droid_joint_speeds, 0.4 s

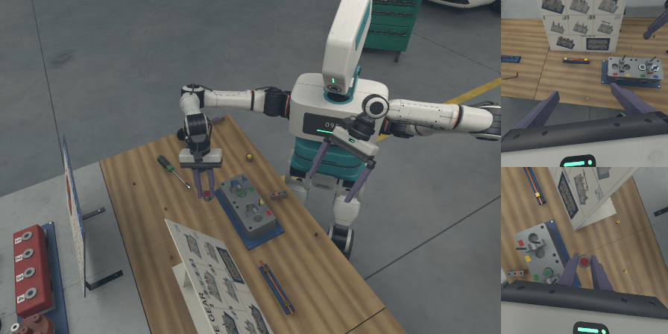R joints 114 69 -92 102 -81 94 18, 475 -357 159, 24 7 -97, 28 -96 0, 30. L joints 135 35 -92 120 -76 73 58, 407 35 259, 50 -28 -82, -50 -87 0, 128. Torso joints 313. Base. Camera 1062 41 1025, -63 -25 -73, -32 95 -5

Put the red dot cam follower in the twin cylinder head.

[0.06, -0.44, 0.07, 0.08, 0.26, -0.05, -0.16, 1.00, 0.00, 0.00, 0.00, 0.00, 0.00, 0.00, 0.00, 0.00, 0.000, 0.000, 0.000, 0.000]
